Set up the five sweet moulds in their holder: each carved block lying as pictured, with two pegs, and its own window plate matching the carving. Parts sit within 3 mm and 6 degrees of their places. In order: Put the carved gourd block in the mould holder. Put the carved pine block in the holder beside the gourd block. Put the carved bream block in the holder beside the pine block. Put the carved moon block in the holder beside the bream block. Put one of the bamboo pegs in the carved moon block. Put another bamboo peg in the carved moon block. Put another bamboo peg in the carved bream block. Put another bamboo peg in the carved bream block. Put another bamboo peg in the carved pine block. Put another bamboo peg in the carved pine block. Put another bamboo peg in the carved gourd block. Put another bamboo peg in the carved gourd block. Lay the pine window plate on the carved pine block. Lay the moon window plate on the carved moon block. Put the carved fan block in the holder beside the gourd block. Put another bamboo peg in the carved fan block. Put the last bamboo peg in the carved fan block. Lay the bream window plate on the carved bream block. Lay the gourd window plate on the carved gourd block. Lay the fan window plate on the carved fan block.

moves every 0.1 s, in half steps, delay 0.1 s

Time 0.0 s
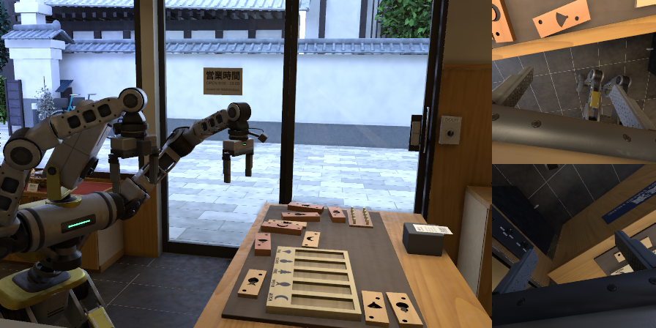C511 R429571518500600500557500582110e363546515 L493583598500600500443500418110e442558638

hold
R500496500 L500496500
R500486500e500484500 L500484500e500484500
R500470500e498468500 L500470500e500468502
R500456500e500458500 L500458500e500458500
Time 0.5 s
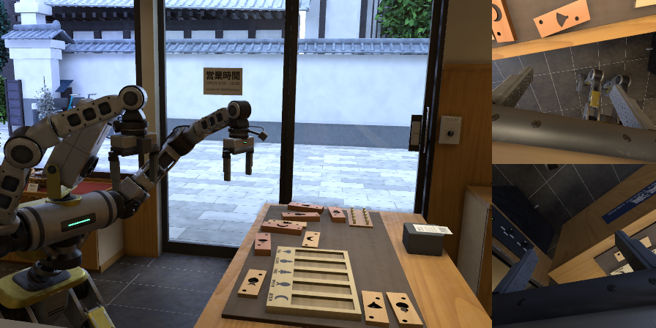C511 R429569518500600500557500582110e363545515 L493580598500600500443500418110e442557638

R500448500e506460503 L500450500e501456496
R500450500e506460503 L500450500e499456494
R500456500e502460500 L500456500e498458498
R500460500e500460500 L500460500e500460500
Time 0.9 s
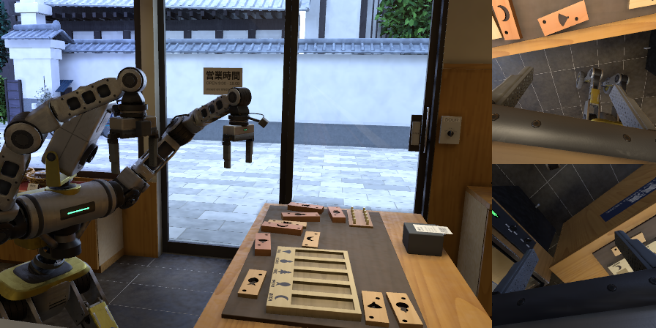C511 R429558518500600500557500582110e364536516 L493570598500600500443500418110e442548637

R500462500e498460500 L500460500e500460500
R500460500e500460500 L500460500e500460500
R500458500e500460500 L500458500e500460500
R500460500e500458500 L500460500e500460500
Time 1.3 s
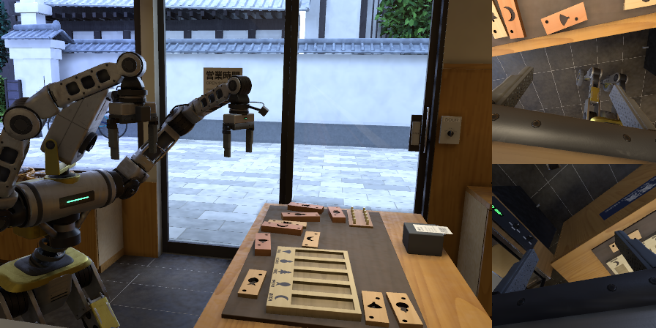C511 R429549518500600500557500582110e364528516 L493561598500600500443500418110e442539637

R500462500e500458500 L500462500e500460500
R500466500e496458497 L500466500e499460504
R500476500e493458495 L500476500e501466508
Re494476497
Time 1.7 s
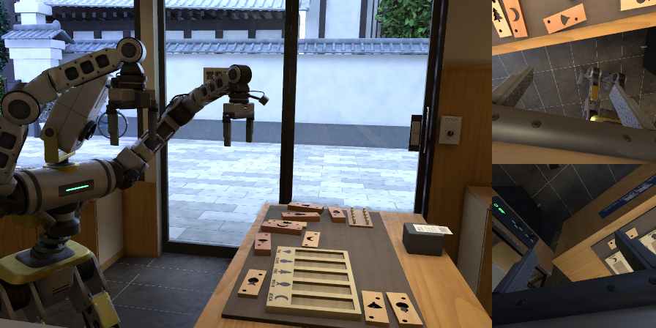C511 R429541518500600500557500582110e364519516 L493553598500600500443500418110e442530637

R500498500
hold
hold
hold
